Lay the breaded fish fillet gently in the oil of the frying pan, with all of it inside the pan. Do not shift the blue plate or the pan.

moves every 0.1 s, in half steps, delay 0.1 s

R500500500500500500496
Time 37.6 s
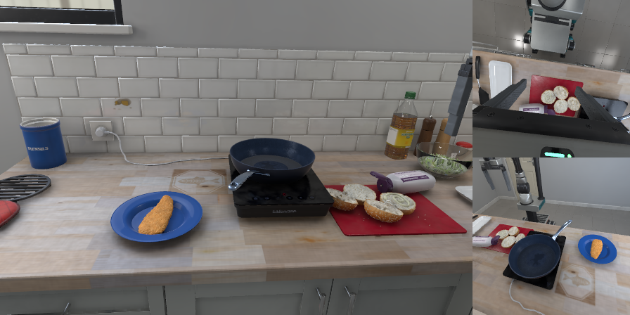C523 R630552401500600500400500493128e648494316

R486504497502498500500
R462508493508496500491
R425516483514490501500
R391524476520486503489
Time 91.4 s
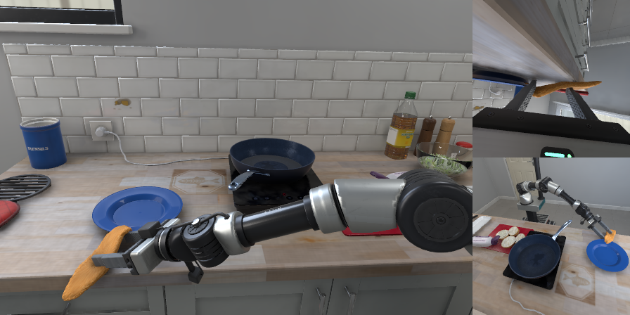C523 R431621390419542541455500411080e569560341

hold
R506490504474514513490
R512480506453524522490
R530482505459522521490
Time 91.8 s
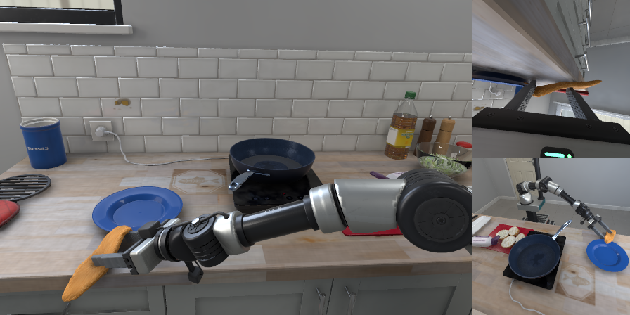C523 R431621390419542541454496411080e569559341

R544486498486508507490
R552490494522488489480
R552488496551472474474
R548486498571460465500
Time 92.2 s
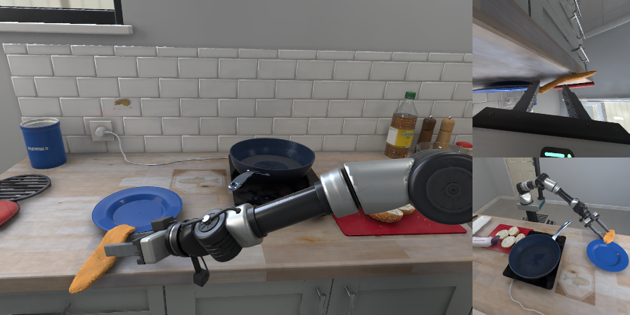C523 R438618390419542541448482416051e574551346

R544488502582454459500
R532490503586452457500
R518494503588452457500
R508498500588454459500
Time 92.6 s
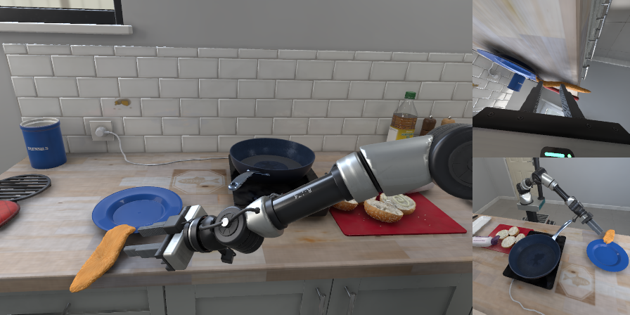C523 R446615390418542539473533409044e578542345

R502500502587454461497e498496492
R500500502587454461497e502502506
R498502504587454461500e505506516
R494502502589454461500e503508516
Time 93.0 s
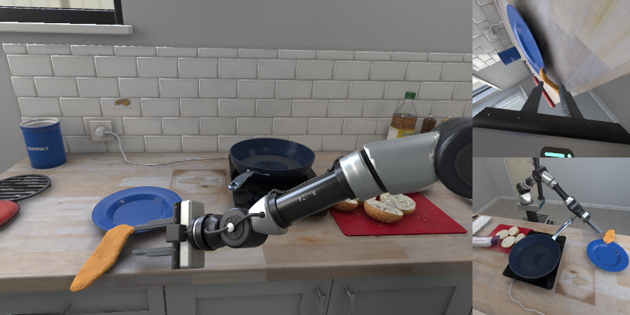C523 R447615391417541538510578438041e578541343

R490502504587454463500e501512516
R482504503571462471500e495522516
R472508505553470480500e491532516
R466510507538478487500e485540513
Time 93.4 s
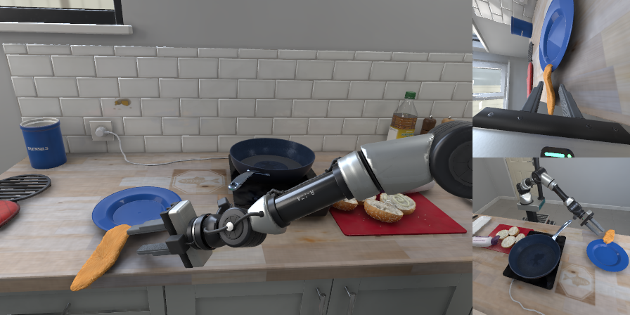C523 R445615391416540537540591491041e578543346

R466508509530482491500e486540511
R478506505518488495500
hold
hold
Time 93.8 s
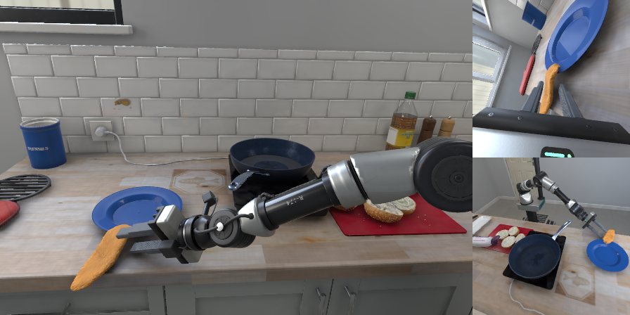C523 R439617392415539534546588514041e576549347

hold
hold
R486500503500498500500
R474500509
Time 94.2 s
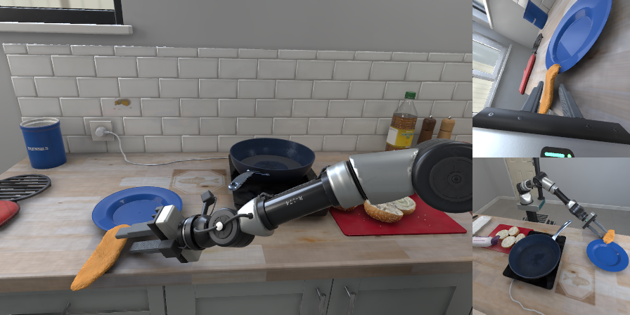C523 R439617392414539534546588515041e576549348

R464500513502496502500e484544505
R464500513e486548507
R463500515500496502500
R466498513500496502500
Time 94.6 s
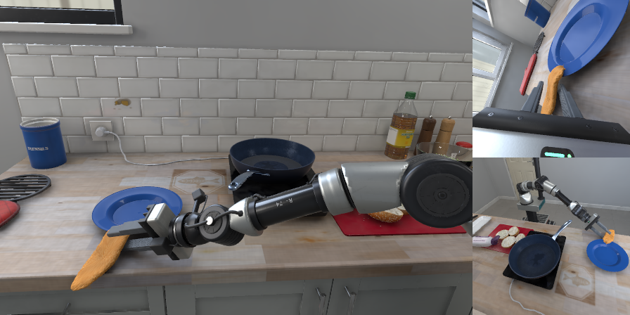C523 R433617394414538533545588516041e573556348

R476498503
R488498494500498500491
R497498486
R499498484500500500488
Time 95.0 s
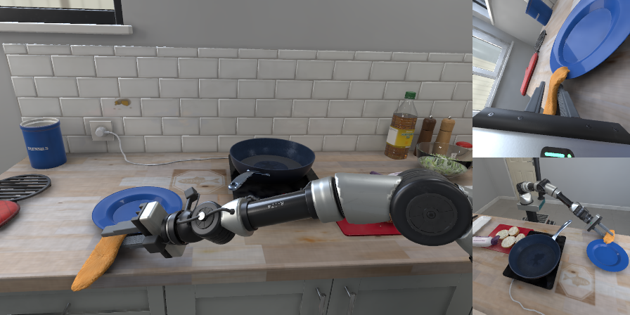C523 R429617395413538531545588517032e571562347

R501502482
R501504484500500498489
R500506488
R498504492500500498496
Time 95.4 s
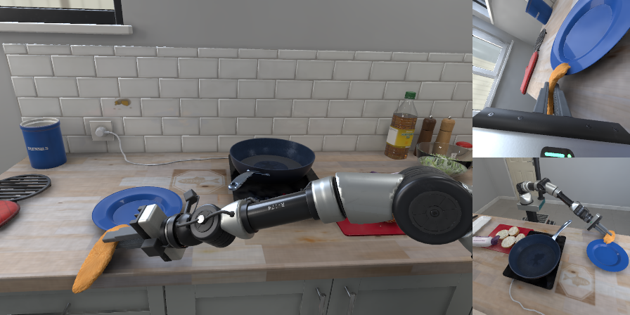C523 R430618392413539531545588517013e570560345

hold
hold
hold
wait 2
Re505502514
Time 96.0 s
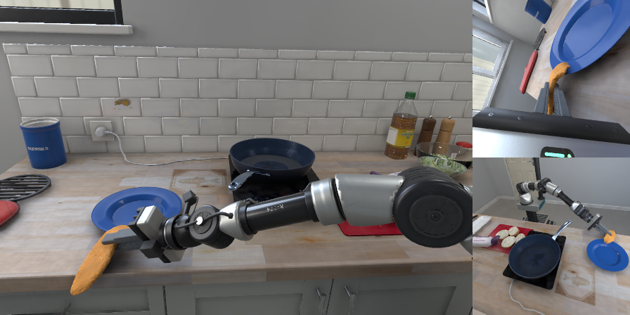C523 R429618392414539531546587517012e570560344

hold
Re509506524
hold
Re513512530
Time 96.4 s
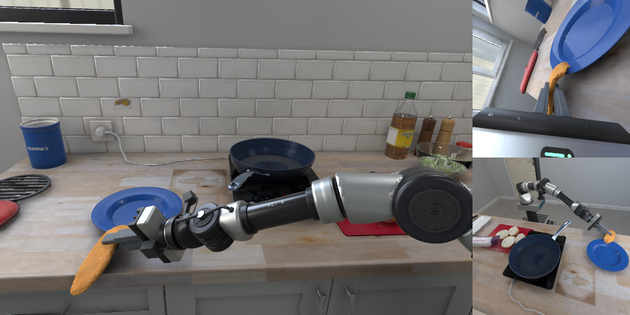C523 R429618392414539531546587517012e571560346

R500494500488506506500
R500488506470516513500
R498480508453524518500
R498478512445528520500
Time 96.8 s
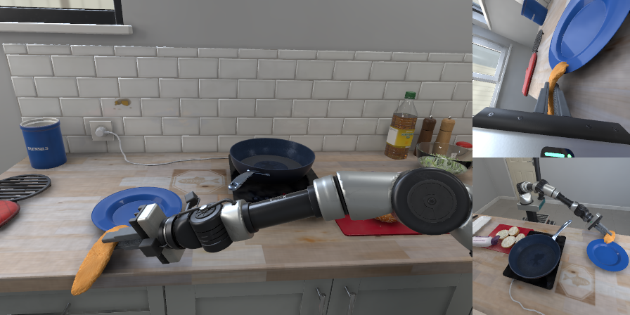C523 R429617392414539532543590505012e573562351

R499478514443530522500
R499478516443532524500
R499478520443532524500
R499480520443532524500
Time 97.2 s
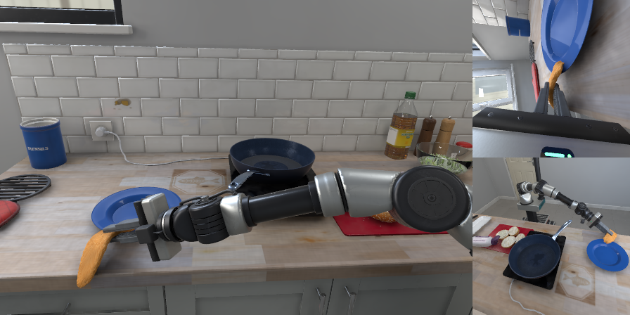C523 R429613394415539534527590466012e573562352

R501482524443532526500
R501482526443532526500
R501484528445532526500
R501486530445532526500
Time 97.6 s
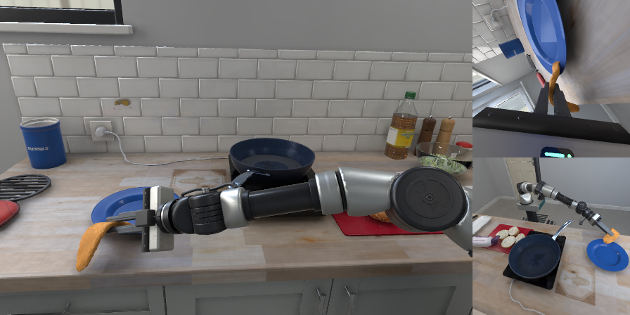C523 R429610398416539537505575434012e573564353

R501488532445534526500
R501488534445534528500
R501488532447532528500
R503492530447532530500
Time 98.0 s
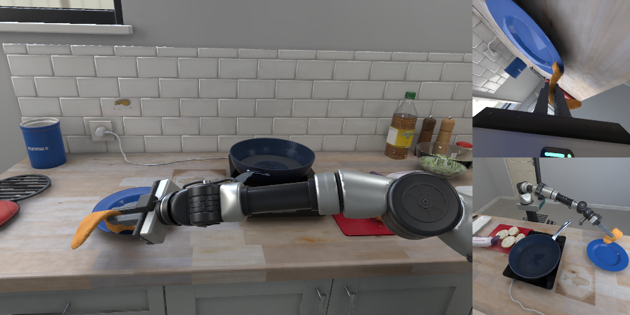C523 R429608404417538541476543413012e573568353

R503492530447532530500
R505494528447534530500
R505498526447534530500
R507500522449534532500
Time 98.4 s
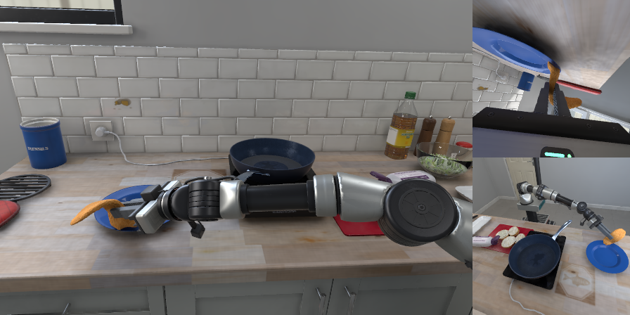C523 R430607409419538545456511411012e572570353

R507500518449532534500e500508504
R509502518449532534500
R511504520449532534500
R511504520449534534500
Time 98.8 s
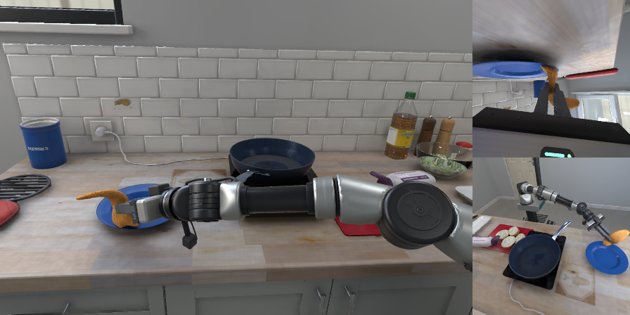C523 R431607412421537549441474424012e572571353

R511506520451534534500
R511508518451534536500
R511508518451532536500
R511506518453530536500
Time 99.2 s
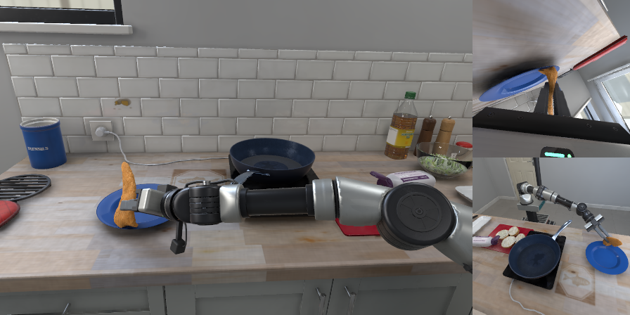C523 R433609415423536553437441449012e572572353

R509506514463524529500
hold
hold
hold
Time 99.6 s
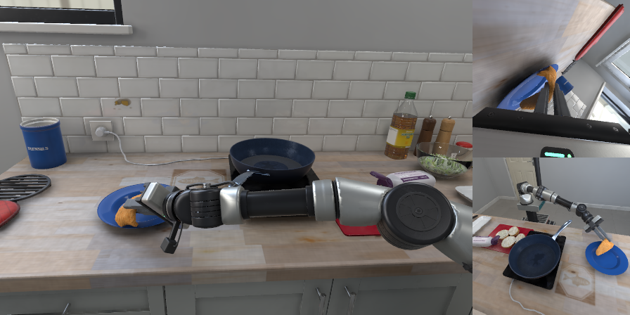C523 R435609417425536556442424471011e572572354

R500500502500502500500
hold
hold
hold
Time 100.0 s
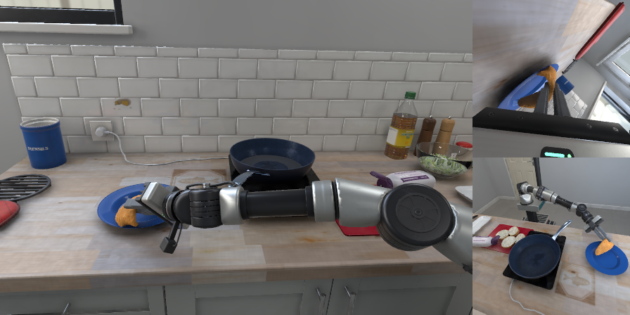C523 R435610417425536556442424471011e572573353

hold
hold
hold
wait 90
R502492500
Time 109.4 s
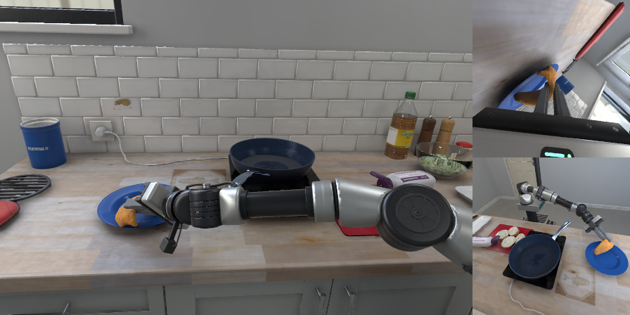C523 R435610417425536556442424471011e572573353

R502484498
R502476496
R500474496
R500472496
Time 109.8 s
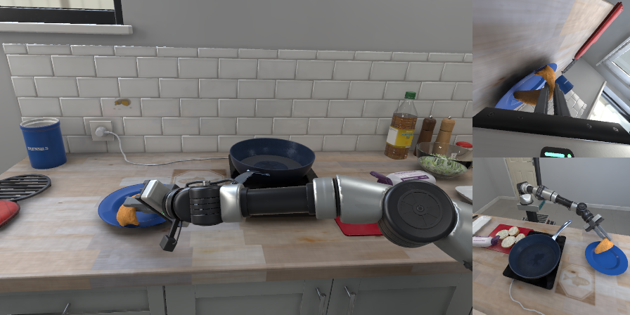C523 R435607417425536556442424471011e572570354

R500476498
R500484498
R500490500
hold
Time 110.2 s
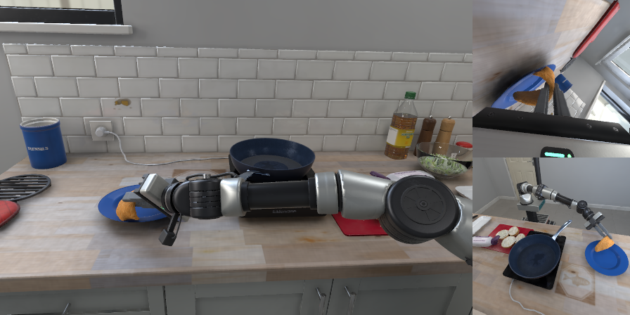C523 R435604416425536556442424472011e573569353

hold
hold
hold
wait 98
Re498490492
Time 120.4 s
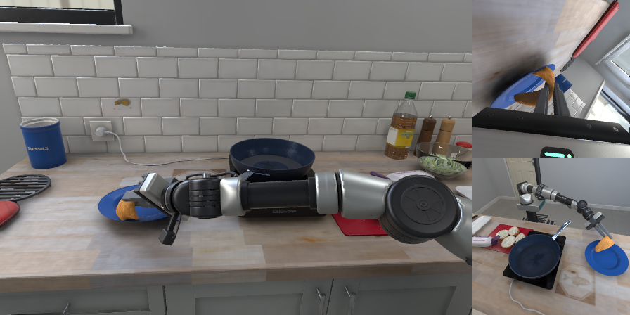C523 R435604416425536556442424472011e573569353

Re495484484
R500498498e491480478
Re491482476
Re491486476
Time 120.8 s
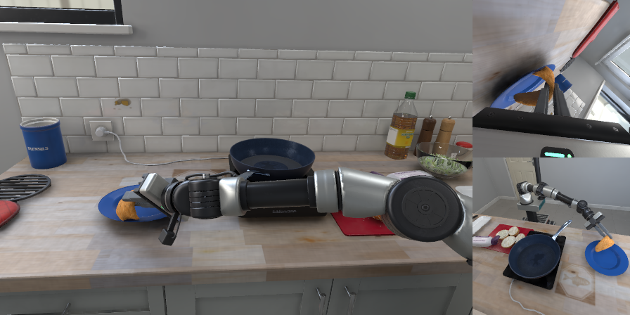C523 R435604416425536556442424471011e572567351

Re489488474
Re489492474
Re489492476
Re491494476
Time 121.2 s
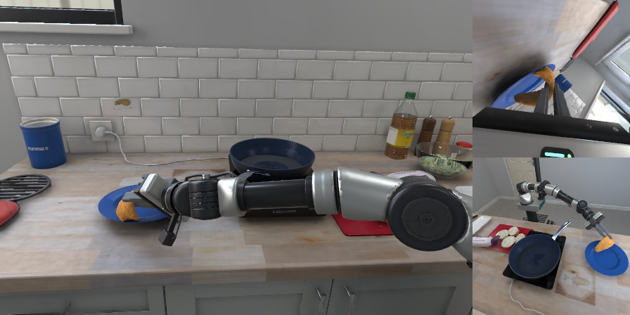C523 R435604416425536556442424471011e570565347

Re491496478
Re491500478
Re491500478
Re491502480
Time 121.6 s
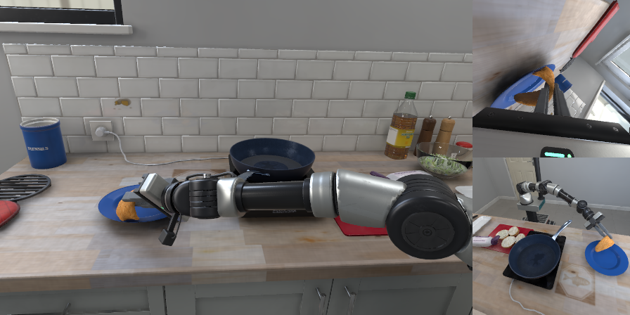C523 R435604416425536556442424471011e568564342

Re491502482
Re493504484
Re493504484
Re493504486
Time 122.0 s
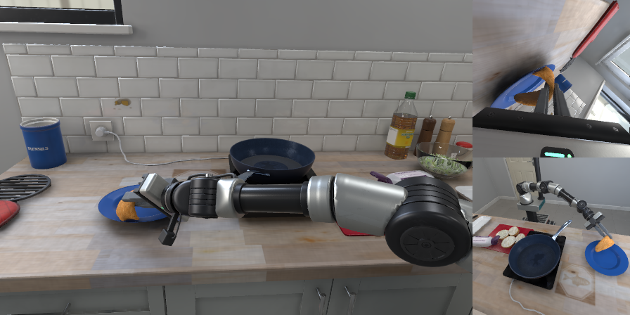C523 R435604416425536556442424472011e567564340

Re493504486
Re494504488
Re494506488
Re494506488
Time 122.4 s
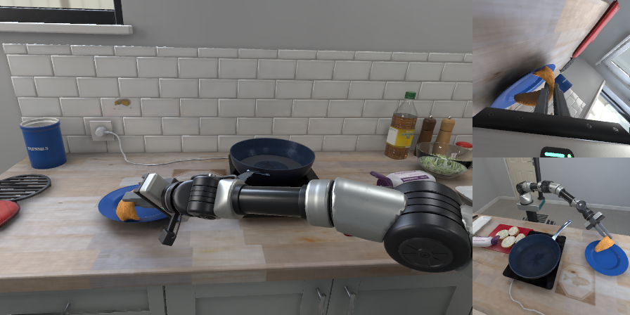C523 R435604416425536556442424472011e566565337

Re494506488
R500500494496500504500
R501508480488500512500
R501516468479500517500
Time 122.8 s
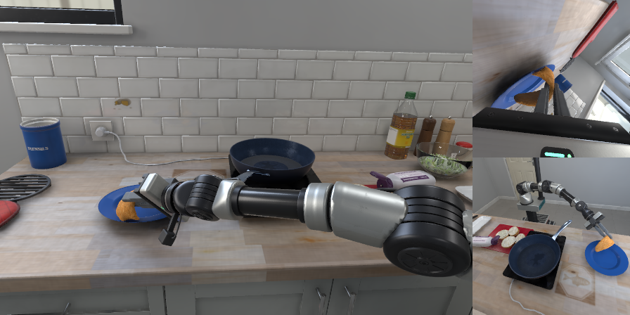C523 R435604416425536555443423473011e565565336

R501518460475500521500
R501518462469502523500
R501520468461506527500
R501520478455510530500
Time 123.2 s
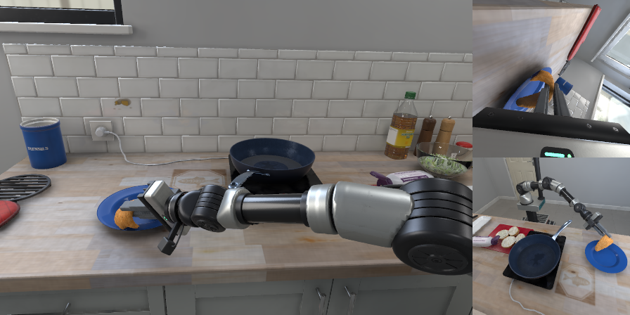C523 R435607409421535550453413486011e565561331

R502520488451514530500
R502518494449516530500
R502516500449518530500
R502518502449518530500
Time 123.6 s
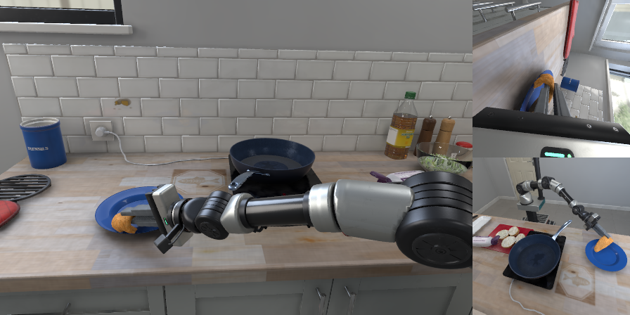C523 R435611407418534547473406521011e566559333

R502516502449518528500
R502514504449518528500
R502514502449518528500
R502514504449520528500
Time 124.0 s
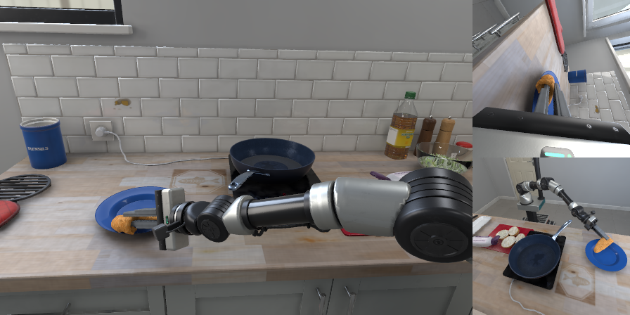C523 R436613408418533546494414551011e567559337

R502514502447520528500
R500514502447520526500
R502514502449520526500
R500516502449520526500
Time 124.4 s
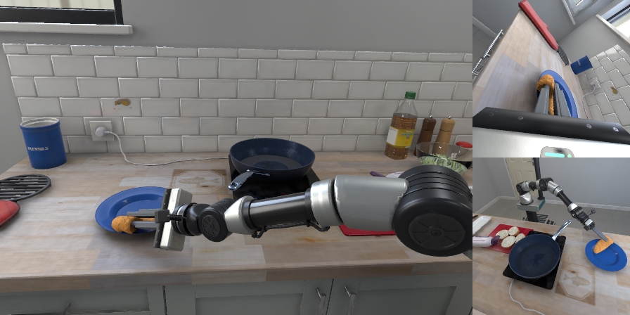C523 R436614409418534546513432572011e568559339

R502518502449520526500
R502518502449518526500
R500518500449518526496
R500518500459514521508
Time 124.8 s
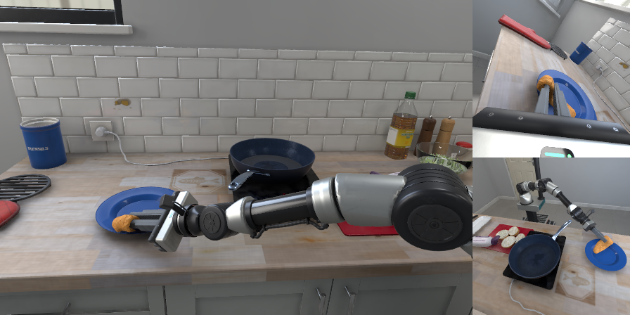C523 R437615410417533546534464587010e570560344

R500516498476508511500
hold
hold
R498514496498500498500
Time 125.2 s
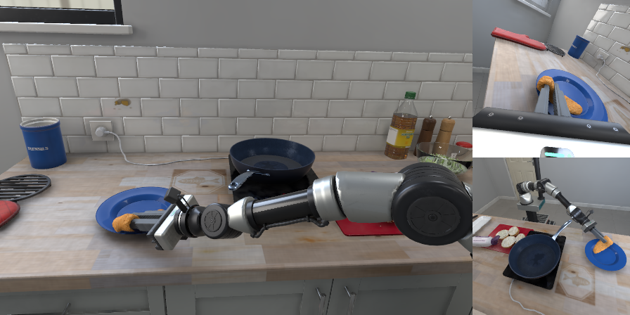C523 R437616410417533546539475589011e571560345

hold
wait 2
R500500500500500500500
hold
hold
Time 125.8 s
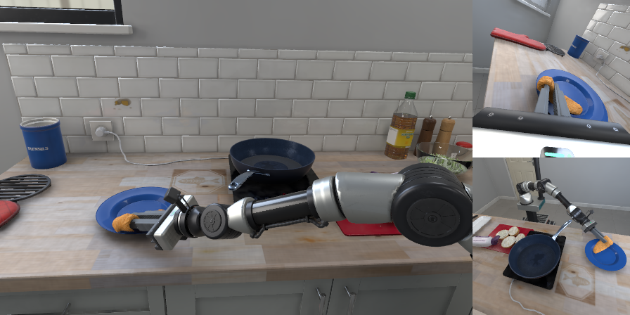C523 R437616410417533546540476589011e570560345

hold
hold
R496510496514492489500
R496514494525488481500
R498518494510494488500
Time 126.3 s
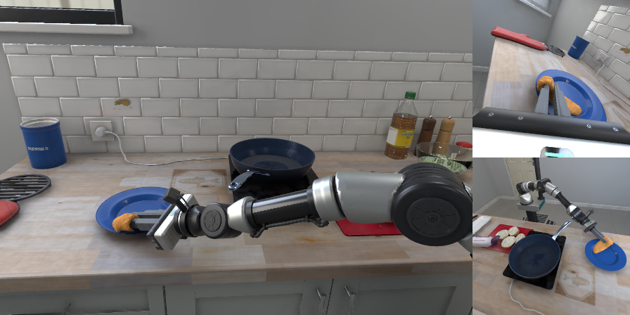C523 R437615410417533546537471588011e570560345

R500520496486504503500
R500520498478508509500
hold
hold
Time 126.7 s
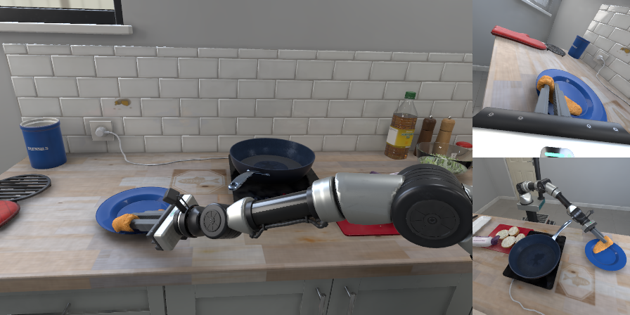C523 R437616410418533546539474588011e570560345

hold
R498510500482510507510
R496502506467520517515
R494500510459526523500
